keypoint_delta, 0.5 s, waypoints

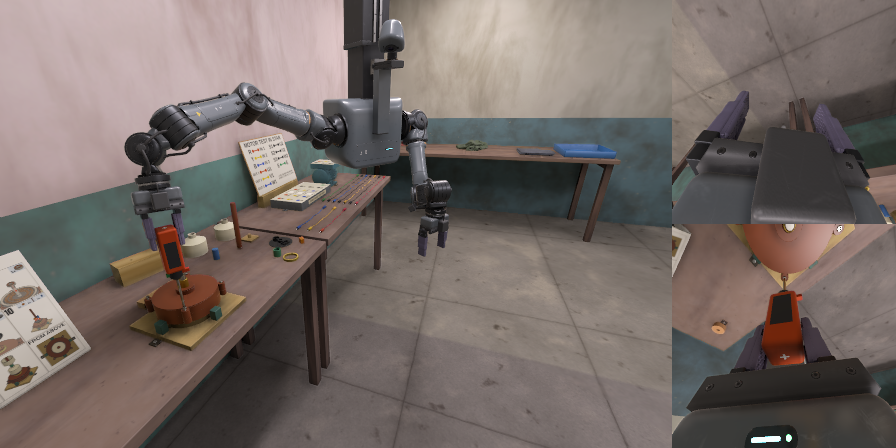R -397 301 648, 11 97 -22, 79 5 61, 47. L 327 507 990, 0 100 0, -81 0 -58, 94. Base. Camera 1374, -1 38 93, 100 3 0

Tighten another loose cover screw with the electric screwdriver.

R500511502510501505493500492 L501500501501500501501500501 B500500500
